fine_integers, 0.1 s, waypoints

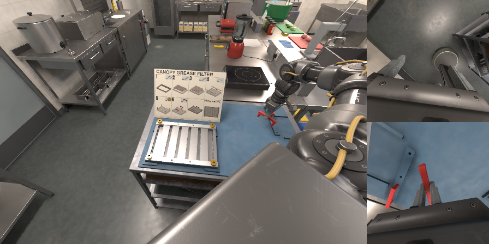R 308 -759 114, 0 -1 -100, -2 100 -1, 13. L 418 475 326, 0 0 -100, 0 -100 0, 110. Base. Head -35 48. Camera 115 -46 700, 55 -38 -74, -57 -82 0
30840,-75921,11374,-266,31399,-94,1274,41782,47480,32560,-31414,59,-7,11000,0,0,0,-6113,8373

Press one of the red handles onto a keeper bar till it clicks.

32371,-73532,11413,-4125,31095,-49,28,41772,47548,32534,-31418,59,-10,11000,1,-9,-4,-6039,8383
